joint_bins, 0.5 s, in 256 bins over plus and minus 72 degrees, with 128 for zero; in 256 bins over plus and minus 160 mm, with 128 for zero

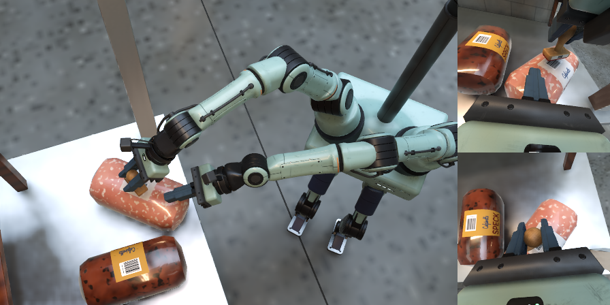R joints -2 16 -29 63 -22 48 -158, 482 -528 1163, 50 -46 -74, -68 -73 0, 29. L joints -51 63 4 49 126 -11 35, 462 -427 1117, 58 -75 -31, -79 -62 0, 0. Torso joints 312. Camera 785 -131 2323, -38 -17 -91, -43 90 2

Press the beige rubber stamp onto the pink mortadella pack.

128 128 128 127 128 128 128 1 127 129 123 130 127 132 133 0 128
